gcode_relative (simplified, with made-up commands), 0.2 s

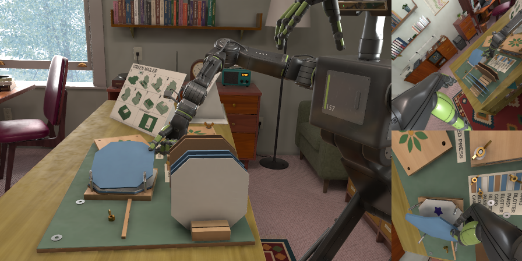R 654 -208 112, 89 34 -31, -24 -23 -94, 0, tips 17 40 124, 17 54 125, 7 45 63, -10 43 56, -22 41 51. L 461 203 460, 0 0 -100, -83 56 0, 96, tips 15 12 123, 21 -106 124, 4 -106 125, -13 -107 122, -28 -104 102. Base. Camera 998 764 508, -43 -85 -31, -90 44 2

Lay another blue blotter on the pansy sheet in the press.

T1 G91 G1 X-1.1 Y-2.0 Z-12.7 A1.7 B2.7 C-0.4 S0.0
